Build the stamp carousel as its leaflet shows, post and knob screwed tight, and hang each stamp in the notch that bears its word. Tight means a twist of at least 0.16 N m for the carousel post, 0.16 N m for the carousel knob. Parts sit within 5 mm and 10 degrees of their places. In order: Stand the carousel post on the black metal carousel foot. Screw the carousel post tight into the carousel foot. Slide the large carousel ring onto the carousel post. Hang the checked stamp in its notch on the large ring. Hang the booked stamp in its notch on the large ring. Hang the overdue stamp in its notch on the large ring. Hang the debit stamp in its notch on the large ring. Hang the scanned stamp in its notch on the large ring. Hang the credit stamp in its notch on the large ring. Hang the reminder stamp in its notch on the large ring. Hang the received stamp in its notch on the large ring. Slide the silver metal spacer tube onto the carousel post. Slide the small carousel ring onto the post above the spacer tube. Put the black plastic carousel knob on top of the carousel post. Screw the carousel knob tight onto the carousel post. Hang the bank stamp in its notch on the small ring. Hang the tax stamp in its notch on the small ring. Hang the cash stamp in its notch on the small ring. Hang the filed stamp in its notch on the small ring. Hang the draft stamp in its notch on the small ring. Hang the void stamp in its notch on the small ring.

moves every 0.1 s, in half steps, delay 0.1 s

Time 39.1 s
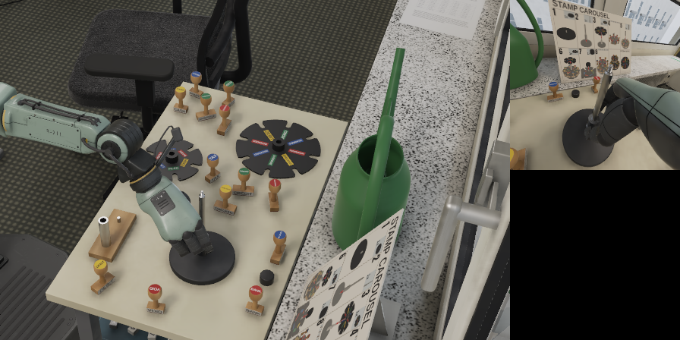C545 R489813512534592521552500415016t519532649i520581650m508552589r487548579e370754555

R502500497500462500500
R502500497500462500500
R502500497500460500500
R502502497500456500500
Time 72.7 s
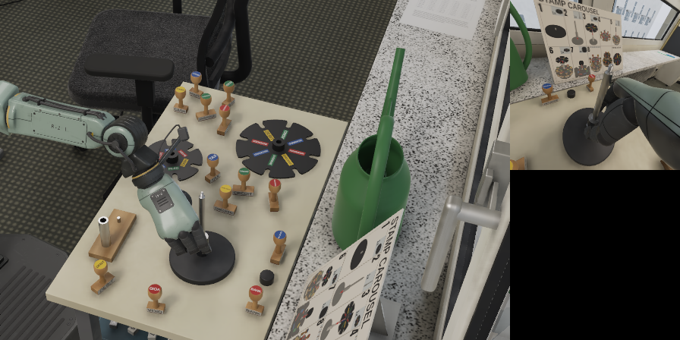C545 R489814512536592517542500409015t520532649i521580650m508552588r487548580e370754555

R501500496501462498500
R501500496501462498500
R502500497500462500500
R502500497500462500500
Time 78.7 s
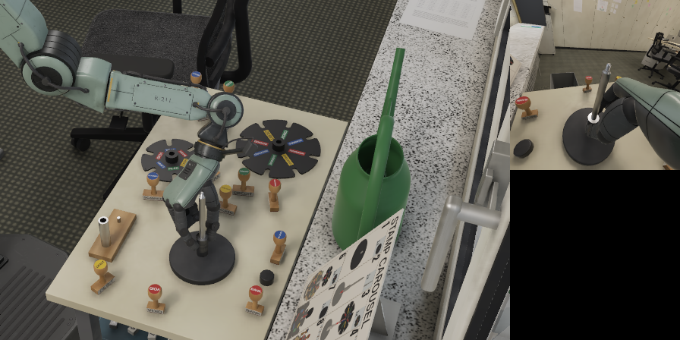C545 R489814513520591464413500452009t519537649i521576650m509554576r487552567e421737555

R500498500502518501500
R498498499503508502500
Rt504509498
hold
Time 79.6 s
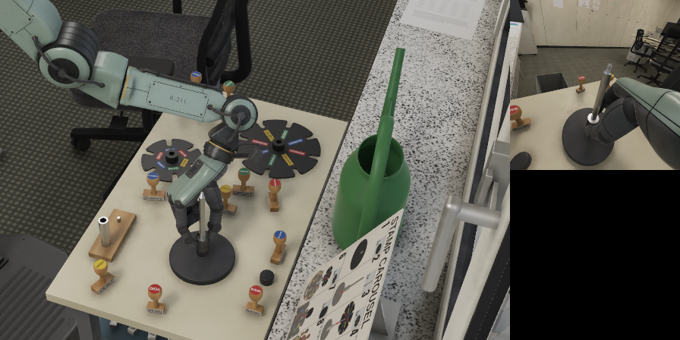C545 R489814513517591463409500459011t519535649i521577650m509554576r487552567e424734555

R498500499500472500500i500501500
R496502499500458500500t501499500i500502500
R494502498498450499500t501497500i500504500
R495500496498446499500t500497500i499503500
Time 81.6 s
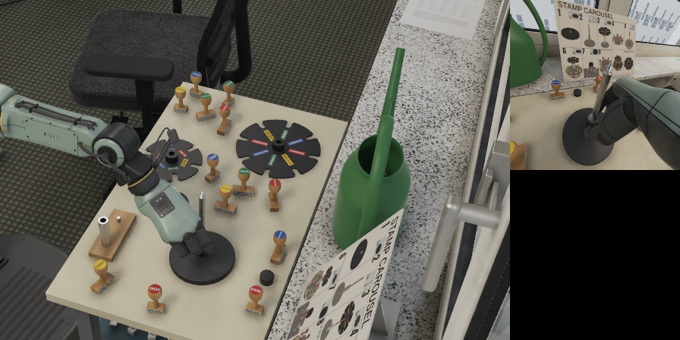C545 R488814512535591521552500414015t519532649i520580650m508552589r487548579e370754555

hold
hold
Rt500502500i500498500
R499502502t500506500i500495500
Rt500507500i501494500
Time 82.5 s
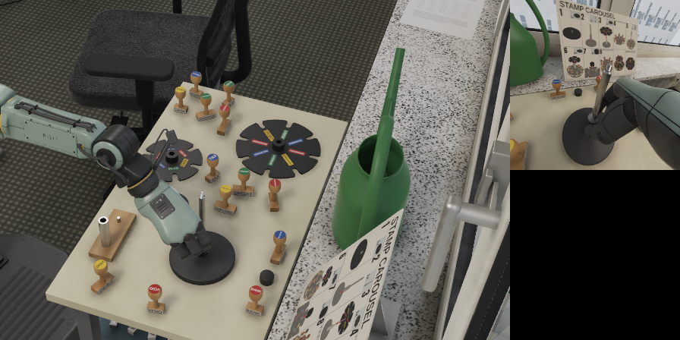C545 R488814512535591521552500414009t520536649i521576650m508552588r487548578e369754555

R500500500500506500500m500500496r500500496
R499500502500512500500m500500496r500500497
R500502503500522500500m500500496r500500497
R500502503500530500500m500500496r500501497
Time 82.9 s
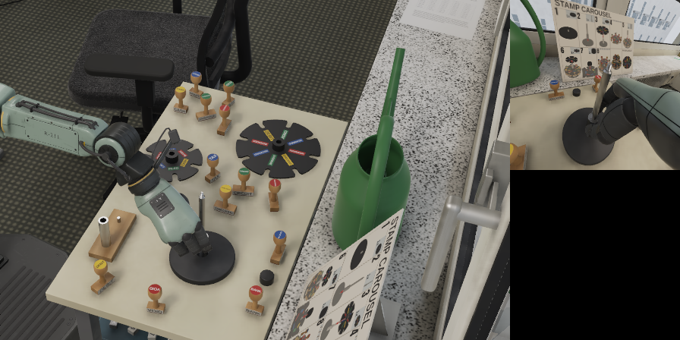C545 R488814512537591518543500410008t519537648i521576650m508553582r487548573e369754555

R499502504500536500500
R499502504500542503500m500500496r500501497
R499502504500546503500
R499502504500550500500m500501497r500501497
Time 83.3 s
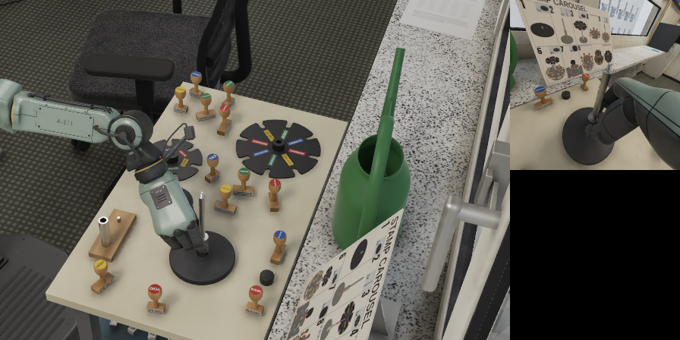C545 R488814513540591505513500401008t519537648i521576650m508553578r487550570e373754555

R499502504500554500500
R502500504500554500500
R502500504500556503500m500501499r499501499
R503500505500556503500
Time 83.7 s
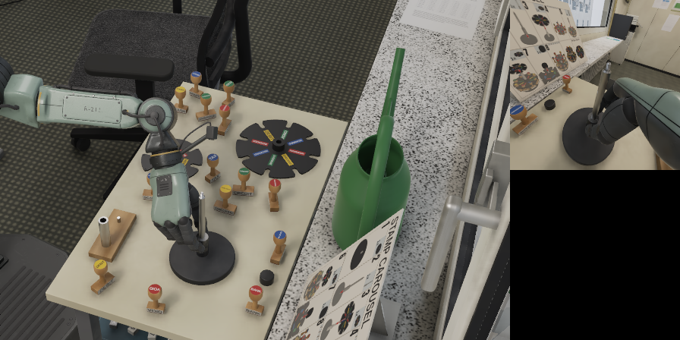C545 R488814513539591488471500404009t519537648i521576650m508554576r487551568e386752556

R503502505502556501500
R503502502502556501500
R503500502502556501500
R505500504502556501500
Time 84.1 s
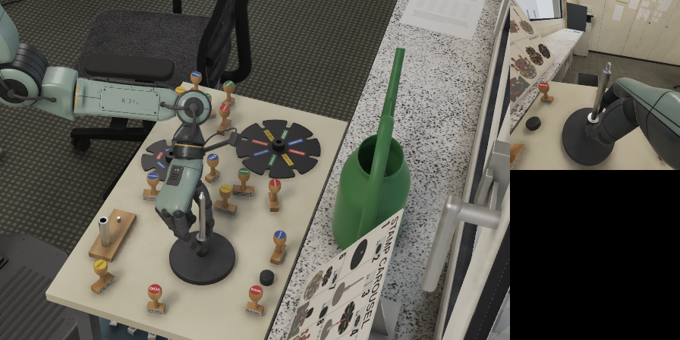C545 R488814513531591472433500426009t519536648i521576650m508555576r486551567e404746556

R506502502503554502500
R504502501503550502500
R502500501502538501500
R502500501502524501500
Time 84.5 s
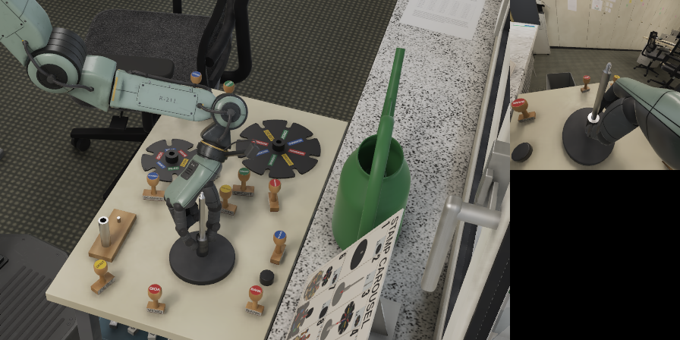C545 R489814514519591463411500454009t519537648i521576650m508555576r486551567e422736555

hold
hold
hold
Rt502507499i501494499
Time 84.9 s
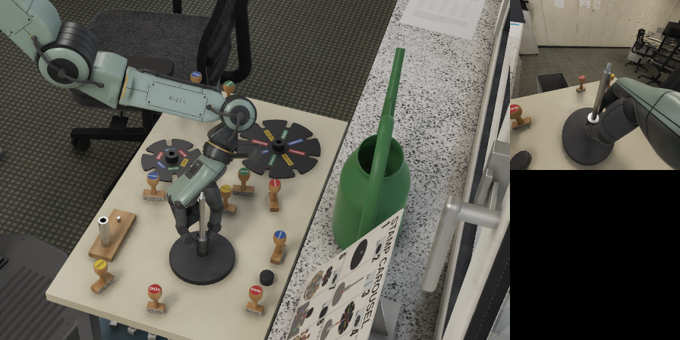C545 R489814514517591463409500458009t519537648i521576650m508555576r486551567e425734555

Rt500502500i500498500
R498500499500494500500t500499500i500501500
R498502499500482500500
R497502498500468500500t500499500
R497500498500454500500i500501500
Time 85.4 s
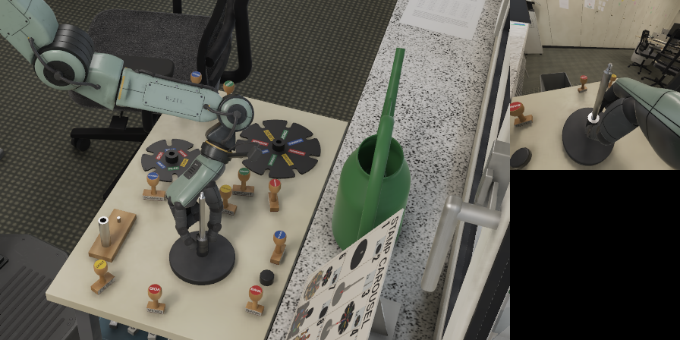C545 R489814513520592465414500450012t519535649i521577650m508554576r486551567e418739556

R497500498498448499500t500498500i500502500
R497500498498446499500
R495500496498444499500i500501500m500500501r500499501
R497500495500444497500m500499506r500498506
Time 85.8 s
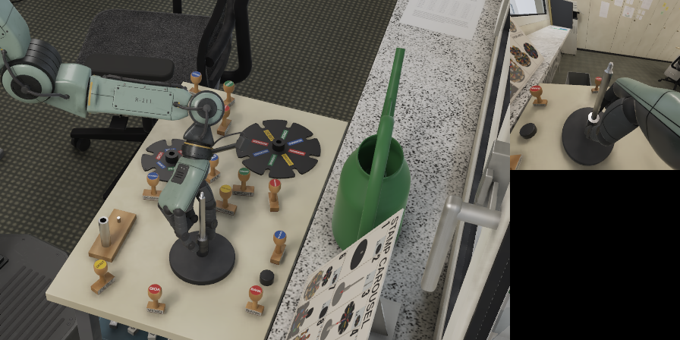C545 R489814513532592476440500420015t519533649i521579650m508554576r486551567e399748556

R498500496500444497500i499501500m500498509
R498498496498444499500m500499508r501499507
R499500494498444499500m499502505r501499507
R501500496500444497500m500500503
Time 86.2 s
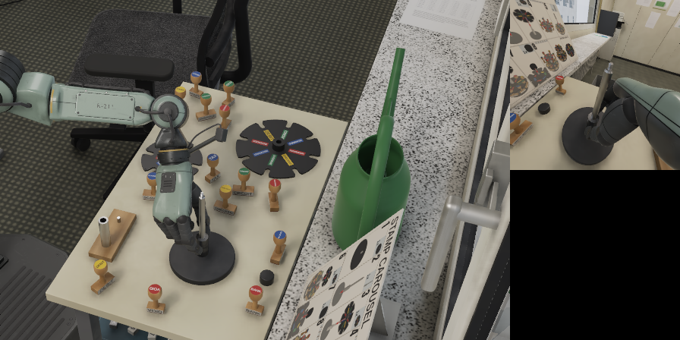C545 R488814513539592491479500402014t519533649i520580650m508553585r486549575e382753555

R501500496500446497500m500500503
R499500494500448497500r500500501
R499500494501452498500m500500502r500500501
R501498496501456498500
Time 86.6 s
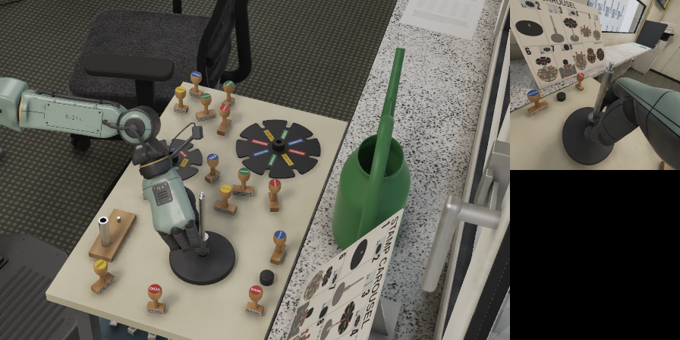C545 R488815513539592508520500402015t519533649i520580650m508553588r487548579e372754555

R502498497500462497500m500500502
R502500497500468497500
R500500497501476498500
R500498497500486500500
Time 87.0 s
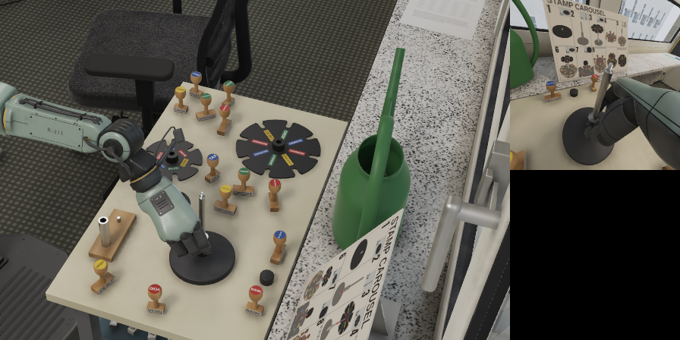C545 R489814512536591519546500411015t519533649i520580650m508553590r487548580e370754555

R501498498498494499500
hold
hold
hold
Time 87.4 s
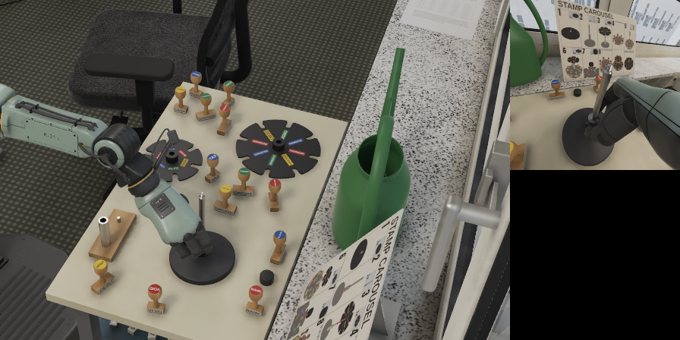C545 R489814512536591520550499413015t519533649i520580650m508553590r487548580e369754555

Rt500504500i500497500
R499500502502500501500t501505500i501495500
Rt501505500
Rt500501500i500499500
Rt501509497i501491497m500500498r500500499
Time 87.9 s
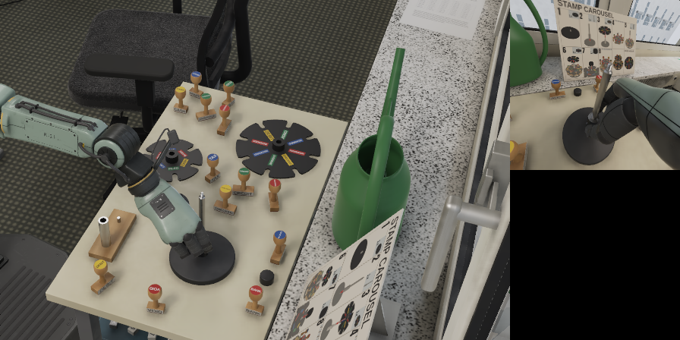C545 R488814512535591521550500413010t519536649i521578650m508553590r487548580e369754555

R501500498500502500500t502518494i503482494m500499496r500500496
R500500500500506500500t502525491i504476491
R500500500500512500500i504477492m500500496r500500496
R500500503500520500500m500500496r500500497
R500500503500528500500t503524492m500500496r500500497
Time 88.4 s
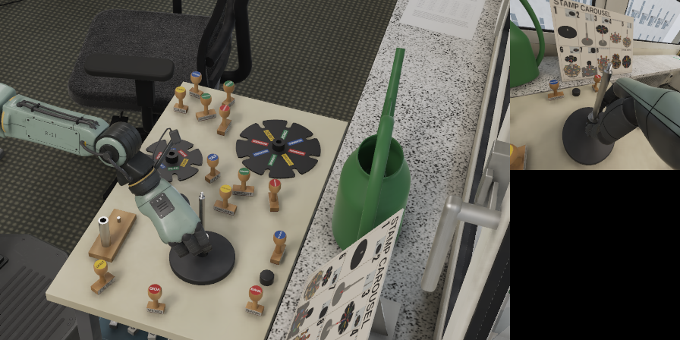C545 R488814512536591518544500410007t519538648i521575649m508553585r487548575e370754555

R499500502500536500500m500500496r500500497
R499500502500542500500m500500496r500501497
R500500503500546500500
R499500504500548500500t505523492m500500497r500501497
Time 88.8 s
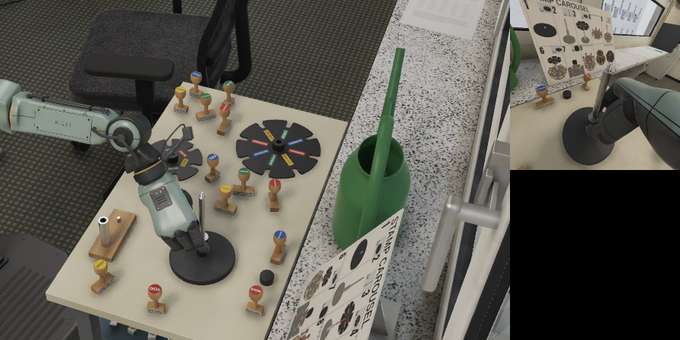C545 R488814513541591507516501401007t518538648i522575650m508553580r487549571e374754555

R499500504500548500500
R502500504500546503500m500501497r500501498
R502500504500544503500
R500500503502540501500m500501499r499502499
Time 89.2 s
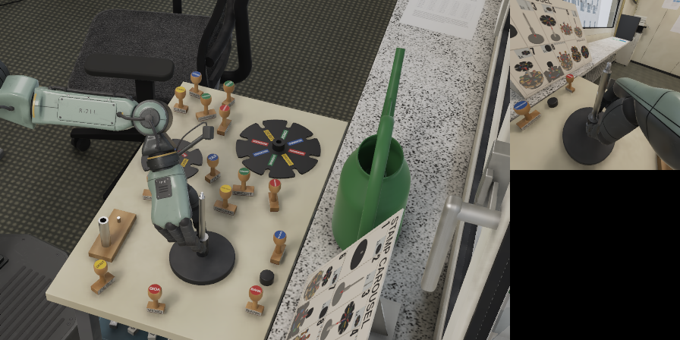C545 R488814513540591492480500402007t518538648i522576650m508553576r487550568e384753556

R502498501502536501500
R502498501499532502500
R502500501499530502500
R502500501502528501500
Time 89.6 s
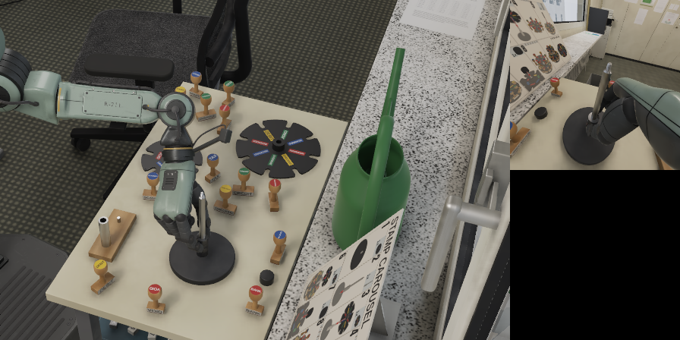C545 R489814513537591481454500411007t518538648i522575650m508554576r486552568e394750556

R502500501502526501500t507523492
R500500500502524501500
R500500500502524501500
R500500500502524501500
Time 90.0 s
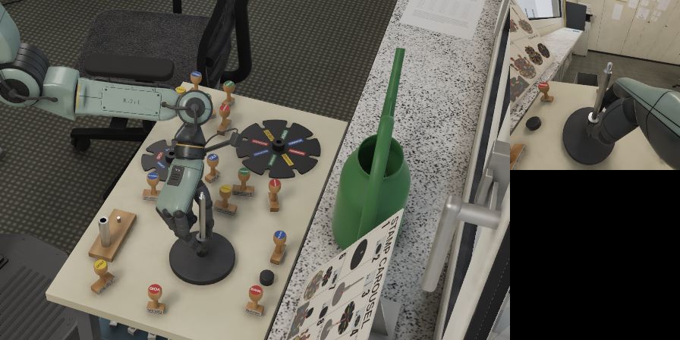C545 R489814513533591475437501422007t517538648i522575650m508554576r486552568e403747556

R500500500500524500500
R499500502499522502500
R499500502500520503500t510523493
R500500500502520501500
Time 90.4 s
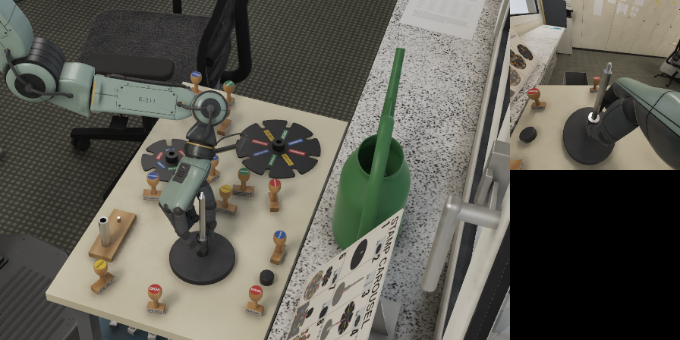C545 R489814513528591469425500434007t516539648i522576650m508554576r486552568e411743556

R500500500502518501500
R500500500500514500500
R500500500500510500500t511523492
R498500499502510501500
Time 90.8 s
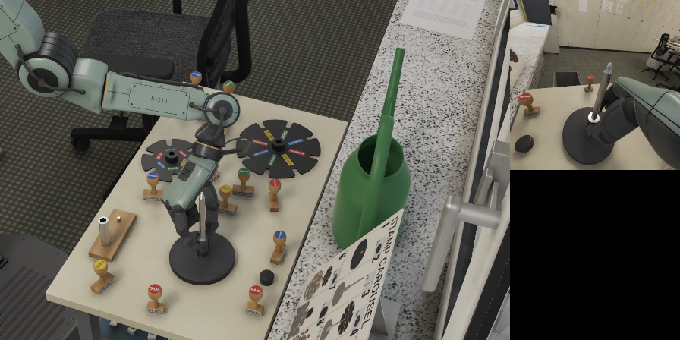C545 R489814513524591467418501443007t516539648i523575650m508554576r486552568e416740556

R498500499502510501500
R500500500499508502500
Rt513524492i502478492
hold
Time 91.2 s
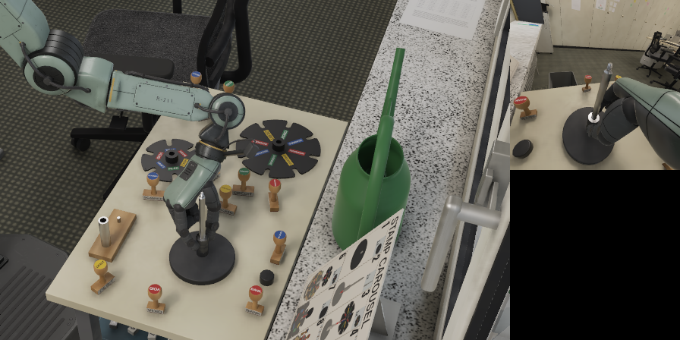C545 R489814513522591465415500447007t516539648i523575650m508554576r486552568e418739556

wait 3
Rt507512497i501489497
Rt500499500i500499500
Ri500501500
R498500499
Rt501500500i500501500
R499498502i500501500
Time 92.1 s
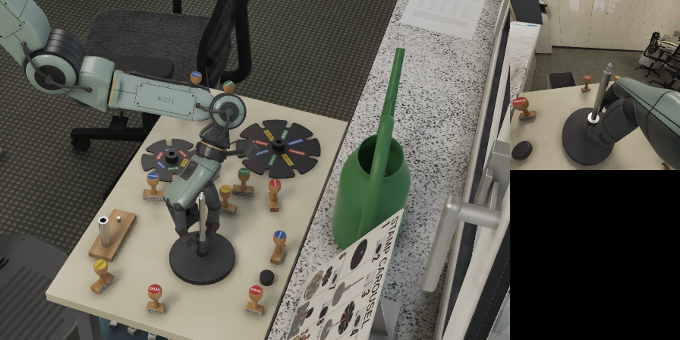C545 R489814513522591465415500447011t516536648i522577650m508554576r486552568e418739556

R492492514t501496500i500505500m500500501r500500501
R483486528t502490500i498508500m500499506r500498505
R479478547500496500500t502487500i498511500m500500507r501497508
R479470562500488500500m500500507r501497508
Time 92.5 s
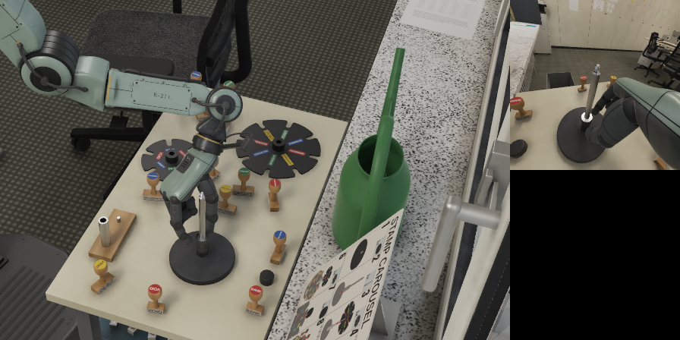C545 R486811520522591466416500446023t518527648i520586650m508553581r486550572e413742558

R488468580500470500500t501496501m499500507r500499506
R500470594499452502500m499499506r500500504
R515476598499444502500
R529484596500440500500t501500500m500500502
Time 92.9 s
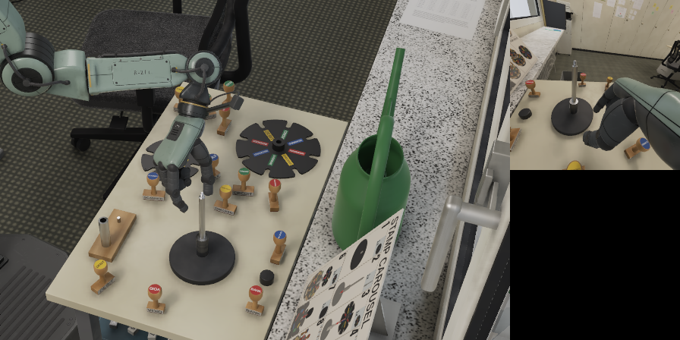C545 R486804540531591474437499423029t519523649i520590650m508552589r487549579e400747564

R543490595500438500500
R551494591501438498500
R556498587501438498500
R560502585501438498500
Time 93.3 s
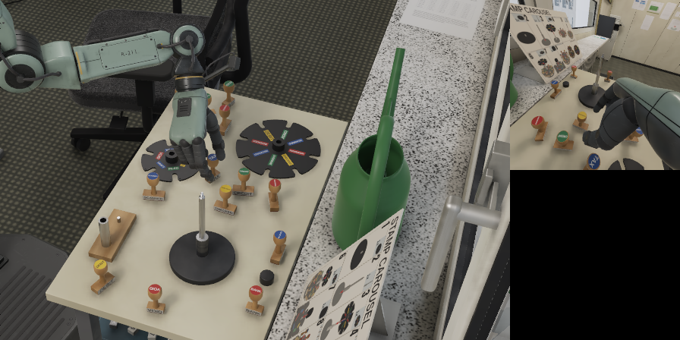C545 R497803561539592491479499402030t519522649i520590650m508553589r487549579e396749568

R564506583501438498500
R568510581501436498500
R569514580501436498500
R571518578501438498500
